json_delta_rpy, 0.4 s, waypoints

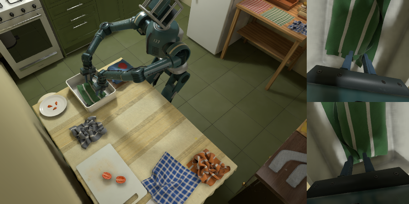R 593 -198 801, 24 17 -96, 96 7 25, 30. L 578 -38 801, 27 -12 -95, -95 -15 -26, 30. Base. Camera 806 1071 2180, -32 -48 -82, -84 54 1

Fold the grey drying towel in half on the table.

{"right": {"position": {"x": -0.4, "y": -0.7, "z": 129.9}}, "left": {"position": {"x": 0.4, "y": 0.1, "z": 129.3}}}
